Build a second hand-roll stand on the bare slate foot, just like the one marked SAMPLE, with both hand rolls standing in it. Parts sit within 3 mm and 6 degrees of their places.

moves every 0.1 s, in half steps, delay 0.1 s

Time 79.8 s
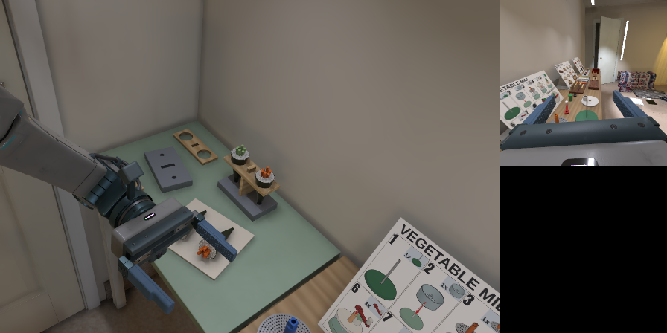C541 R501621325576507435436492424110e430550312

hold
B500500503
B500500512
B500500525
B500500538
R498500501 B500500548
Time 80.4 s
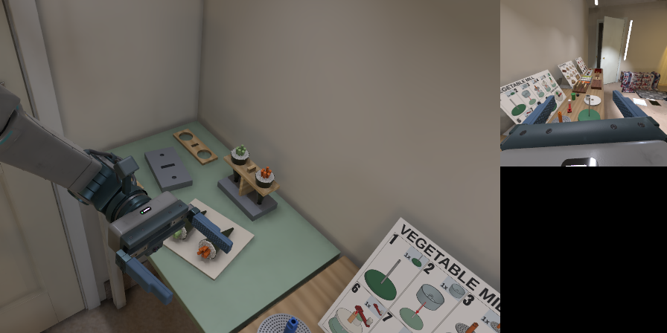C541 R498621331580507440440492420110e428550315

R499500503 B500500557
B500500565
B500500571
B500500576
B500500579
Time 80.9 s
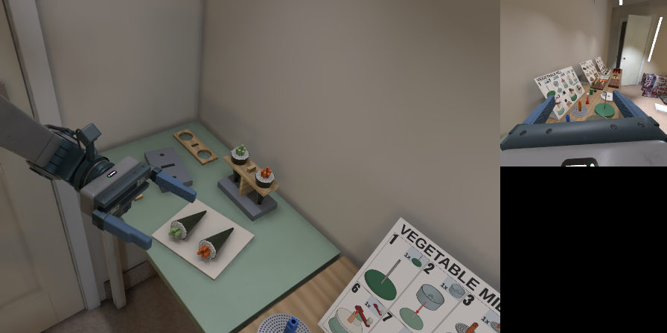C541 R481621358593507463464492407110e419550322

B500500581
B500500580
B500500576
B500500571
B500500564
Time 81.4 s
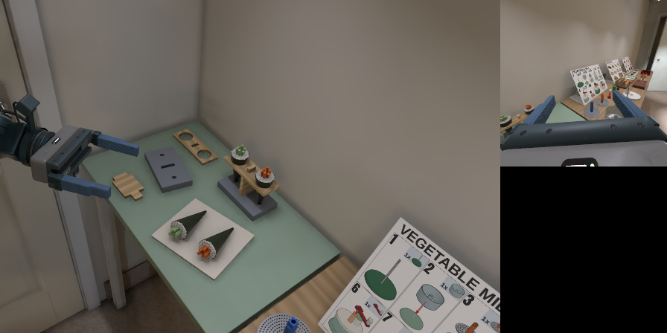C541 R456621380599507491491492401110e406550328

B500500556
B500500546
B500500535
B500500523
R502500498 B500500511
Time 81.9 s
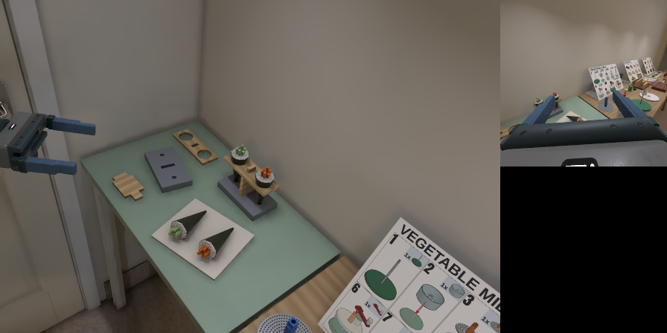C541 R442621388600507504505492400110e399550330

B506500503
B519500499
B534500499
B547500499
B554500499
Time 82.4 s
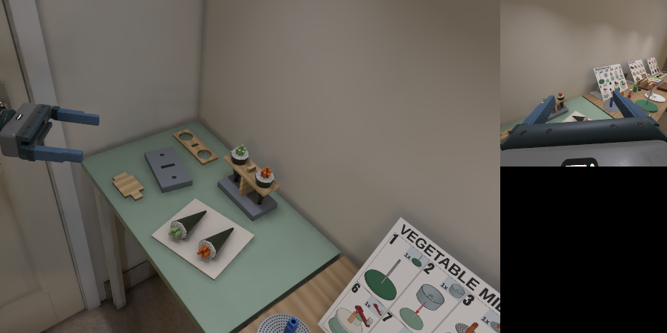C541 R446621402600507505505492400110e402550342

B555500499
B549500500
B538500500
B522500500
hold
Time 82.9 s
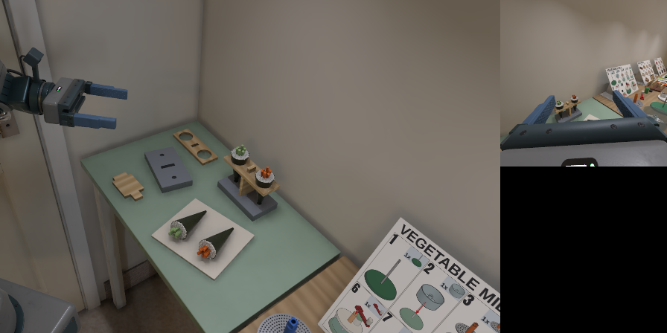C541 R452621422600507504505492400110e408550364

hold
hold
hold
hold
hold
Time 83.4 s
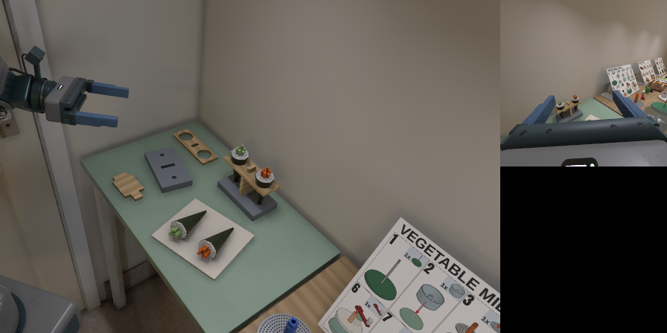C541 R452621421600507504505492400110e408550364

R499508504504498509500
R498518508510494519500
R498528512516492530500
R497538516521492539500
R496548522523492548500
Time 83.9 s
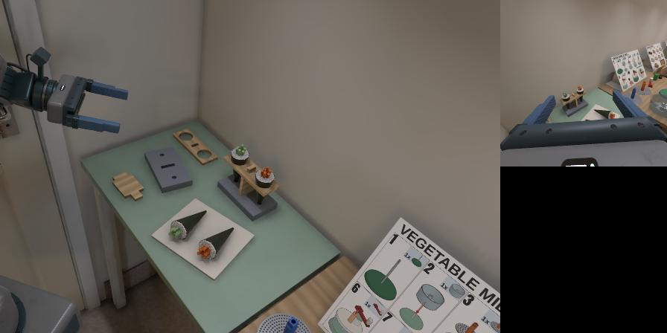C541 R451627424596526511510505401110e408548358

R495552524526492552500
R495556524527496557500
R495560524527500559460
R494564527527502559460
R494566527525506558472
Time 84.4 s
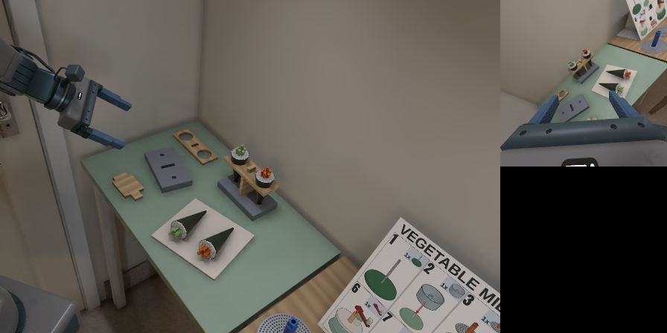C541 R450643430572565524502533406070e409546351

R494568527522510560500
R494574527522514560500
R496578528520518561500
R494582529516520561500
R494582529512522560500
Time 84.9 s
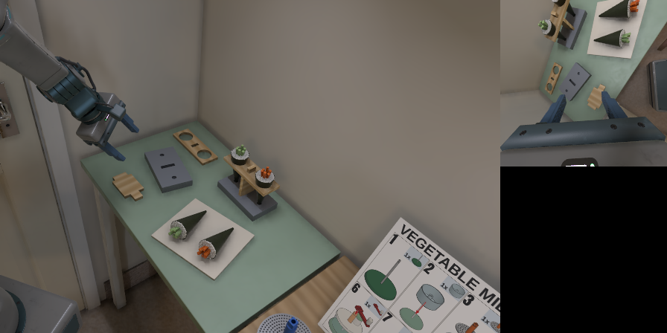C541 R448663438533589532467543416068e418549358

R494584529510524561500
R496584528505524562500
R497584526502524562500
R495578523498522557500
R492570519496518550500
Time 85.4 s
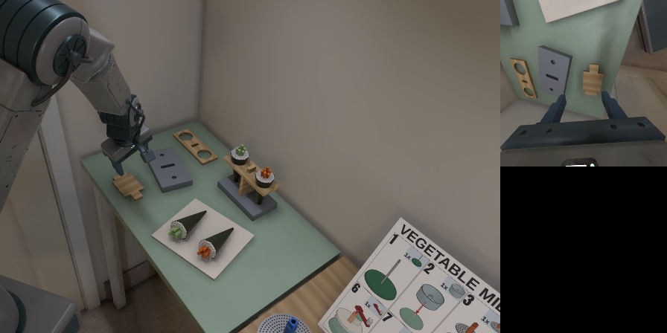C541 R447684446490594533431518430068e451564367

R494556511496512538500
R494544507496506528500
R495526503497502516500
R498512502499502506500
hold
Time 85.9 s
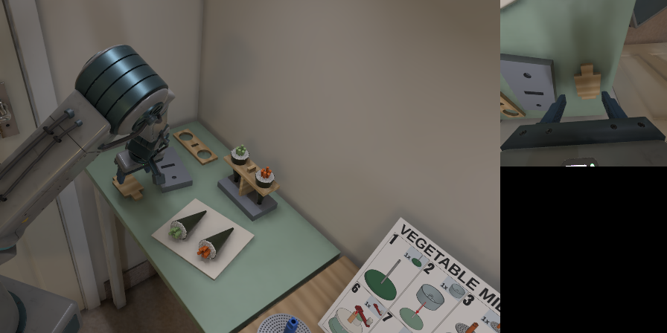C541 R446694448472591532425500434068e467577369

hold
hold
R487512501
R477524503
R474538505500498500500
